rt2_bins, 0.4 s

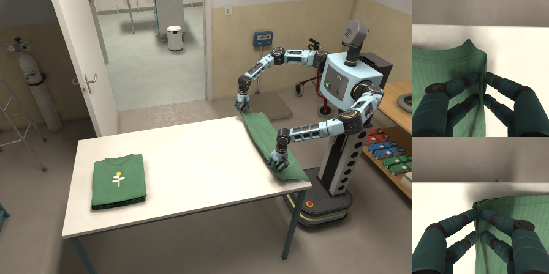R 555 -313 82, 4 1 -100, -100 1 -4, 1, tips 18 -10 129, 19 7 128, -19 8 129, -19 -9 129. L 563 278 82, 4 1 -100, 100 -1 4, 2, tips 18 10 129, 19 -8 128, -19 -9 129, -19 9 129. Base. Camera 1178 1279 1215, -17 -76 -63, -97 24 -2

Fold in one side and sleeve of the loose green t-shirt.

0 128 127 129 128 128 128 255 128 128 128 128 128 128 128 128 128 128 128 128 128 128 128 128 128 128 255 128 128 128 128 128 128 128 128 128 128 128 128 197 128 128
